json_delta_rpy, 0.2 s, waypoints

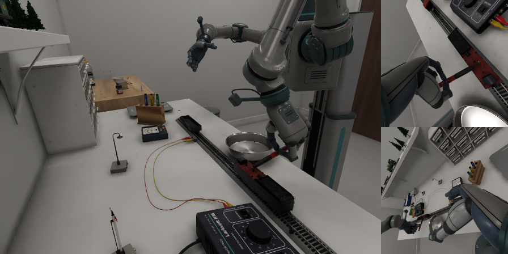R 455 3 282, -31 93 -20, 85 17 -50, 93, tips 15 -10 122, 21 103 119, 4 105 123, -13 105 119, -28 101 98. L 299 452 77, -9 -42 -90, 46 -82 33, 0, tips 20 -36 104, 22 -56 103, 7 -32 69, -8 -28 65, -17 -31 57. Camera 523 945 364, 0 -92 -38, -100 3 -5

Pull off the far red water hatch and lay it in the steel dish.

{"right": {"position": {"x": -0.1, "y": -0.1, "z": 0.0}}, "left": {"position": {"x": -0.7, "y": -0.4, "z": 0.2}, "grip": 0.01, "thumb": {"thumb_x": -0.8, "thumb_y": -3.6, "thumb_z": -3.3}, "index": {"index_x": -0.8, "index_y": 6.6, "index_z": -4.4}, "middle": {"middle_x": 0.0, "middle_y": 0.0, "middle_z": -0.1}, "ring": {"ring_x": -0.2, "ring_y": -0.1, "ring_z": -1.6}, "little": {"little_x": 0.5, "little_y": 0.0, "little_z": 0.8}}}
